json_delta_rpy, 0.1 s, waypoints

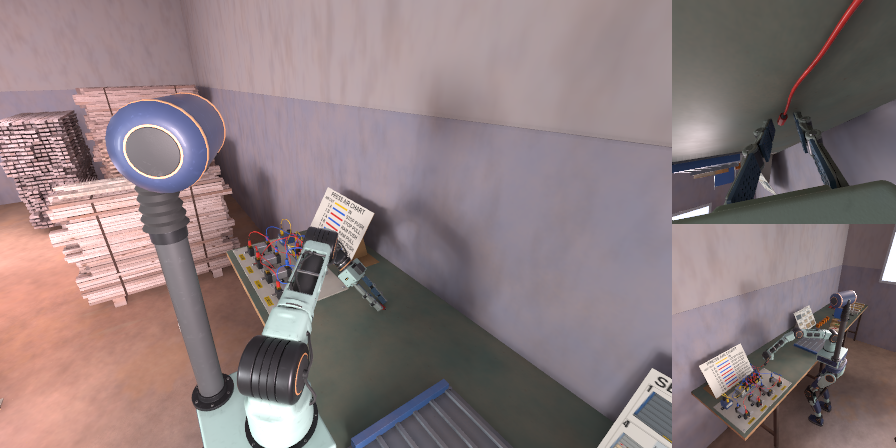R 547 323 25, 38 -66 -64, 87 50 0, 36. Base. Camera -76 -413 818, 46 78 -43, 86 -51 -2

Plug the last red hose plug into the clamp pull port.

{"arm": {"position": {"x": -0.3, "y": 0.3, "z": -2.4}, "rotation": {"roll": 0.1, "pitch": 0.0, "yaw": 0.0}}, "base": {"forward": 0.0, "left": 0.3, "turn_left": 0.0}}
